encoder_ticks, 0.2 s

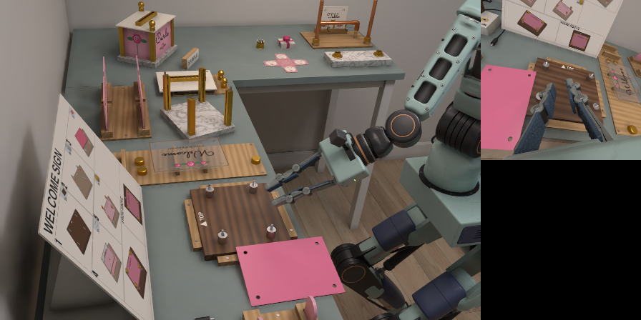R joints -25 4 3 136 75 -31 94, 529 109 112, 81 -13 -57, 21 -84 49, 24. Torso joints 187. Base. Camera 823 893 761, -21 -80 -57, -97 21 6
1762,2091,2083,3599,2900,1695,3117,24,187,0,0,2048

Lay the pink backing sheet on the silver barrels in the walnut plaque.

1699,2094,2137,3598,3026,1611,2972,24,187,0,0,2048
